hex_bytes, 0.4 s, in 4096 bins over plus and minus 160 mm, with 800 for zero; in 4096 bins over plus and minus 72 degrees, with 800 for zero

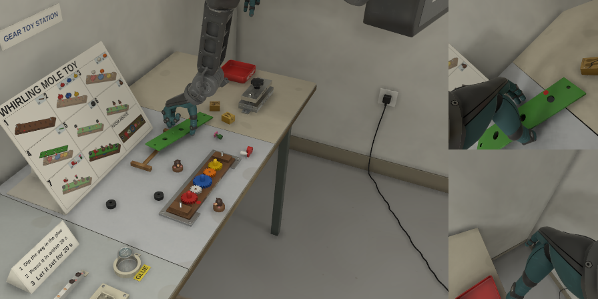R 95 662 1745, -20 95 -25, -13 22 97, 72, tips 15 -12 123, 16 105 124, 6 44 75, -10 40 66. L -122 843 1257, -5 100 -7, 81 0 -58, 67, tips 15 -6 124, 23 -88 125, 6 -88 125, -10 -40 66. Base. Camera 862, 1 59 80, 100 -1 0

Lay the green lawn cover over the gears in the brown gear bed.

8008008008008008004038008008008008008008008008008008008008008008008008008006E47FD7A880180085F800800866801800800800800800800
